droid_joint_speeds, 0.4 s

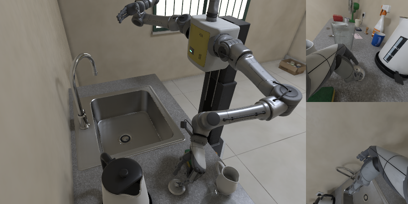R joints 62 64 -7 132 -114 85 -47, 521 -127 1351, 44 85 -29, 85 -50 -17, 104, tips 9 -10 133, 25 112 135, 7 113 135, -11 113 131. L joints -3 82 0 99 -148 63 -52, 563 675 962, 67 1 -74, 2 -100 0, 18, tips 15 -27 134, 17 -75 135, 6 -47 80, -11 -43 72. Torso joints 743. Camera 806 1040 1641, -28 -75 -60, -94 35 1

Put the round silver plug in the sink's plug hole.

[0.00, 0.00, 0.00, 0.00, 0.00, 0.00, 0.00, 0.00, 0.000, 0.000, 0.000, 0.000, 0.000, 0.000, 0.000, 0.000, 0.000, 0.000, 0.000, 0.000, 0.05, -0.09, -0.08, -0.10, -0.09, -0.07, -0.01, 0.94, 0.001, -0.010, 0.000, 0.001, 0.012, 0.001, 0.000, 0.000, 0.000, 0.000, 0.000, 0.000, 0.000]
